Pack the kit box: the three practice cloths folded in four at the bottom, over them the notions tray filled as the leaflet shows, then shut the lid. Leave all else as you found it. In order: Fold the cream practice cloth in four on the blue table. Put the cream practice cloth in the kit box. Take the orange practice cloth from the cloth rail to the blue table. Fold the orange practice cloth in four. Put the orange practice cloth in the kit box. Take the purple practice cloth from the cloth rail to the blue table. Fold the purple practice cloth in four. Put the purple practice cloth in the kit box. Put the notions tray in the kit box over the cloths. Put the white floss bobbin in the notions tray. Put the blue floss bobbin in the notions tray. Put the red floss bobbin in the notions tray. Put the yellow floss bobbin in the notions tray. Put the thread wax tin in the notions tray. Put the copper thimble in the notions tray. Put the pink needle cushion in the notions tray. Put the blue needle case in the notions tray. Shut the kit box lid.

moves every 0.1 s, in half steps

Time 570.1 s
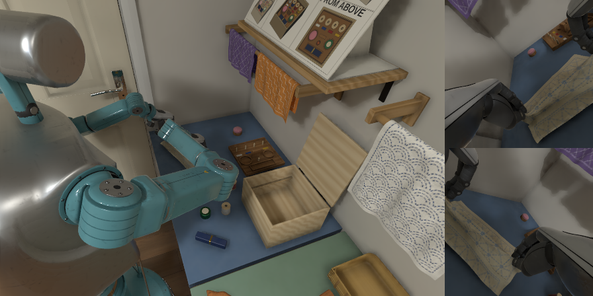C542 R477685447503600502570497571000t515547621i522555624m504554623e500631368 L443684483502600502430503429000t512455622i520448624m504448624e357654443

R501462496502504498500e509480504 L502464498502504498500
R500454492502504498500e513478503 L501456494502504498500
R503452487502504498500e515480501 L503452493502504498500
R503452485503506497500e514482499 L502454491502506500500
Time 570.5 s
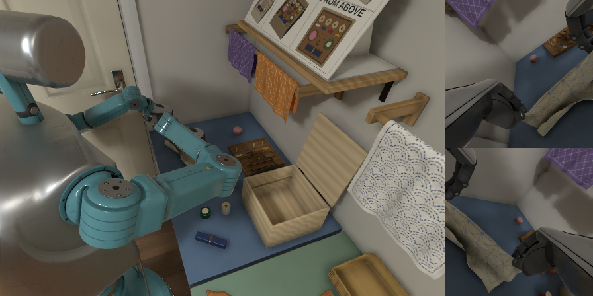C542 R477676445504600504572494569000t515547621i522555624m504554623e502627368 L443676482504600504428506431000t512455622i520448624m504448624e356652445

R504452483 L502454489502506500500
R504456479500504498500 L503456485
R506460472500504500500 L506460480500502500500
R507462468500504500500 L509462474500504500500
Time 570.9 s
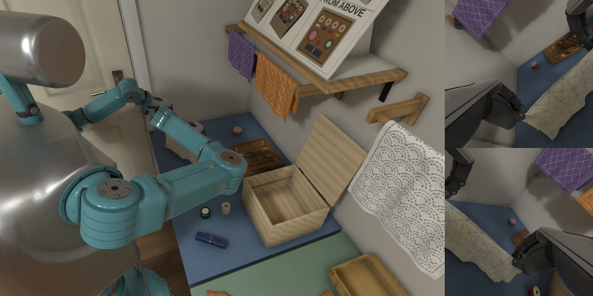C542 R478666441506600505574492567000t515547621i522555624m504554623e505624367 L444666479505600505426507433000t512455622i520448624m504448624e358650448

R511466463500504500500 L512466469500504500500
R508470461 L512470469
R507478468498502500500 L509478474500502500500
R506486478 L506486480
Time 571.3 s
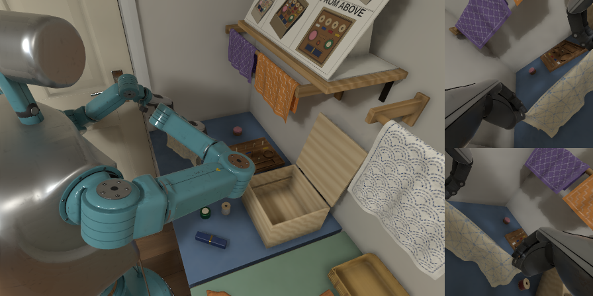C542 R479660433505600505575493565000t515547621i522555624m504554623e510622363 L446660472506600505424507435000t512455622i520448624m504448624e362649448

R504494489500502498500 L502494491
R501498496
hold
hold
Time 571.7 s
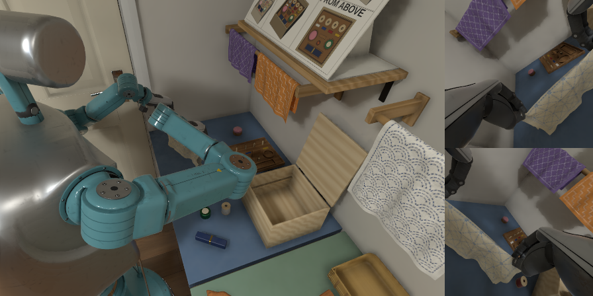C542 R480659432506600505576492565000t515547621i522555624m504554623e510622362 L447659471506600504424507435000t512455622i520448624m504448624e362649448

hold
hold
hold
hold
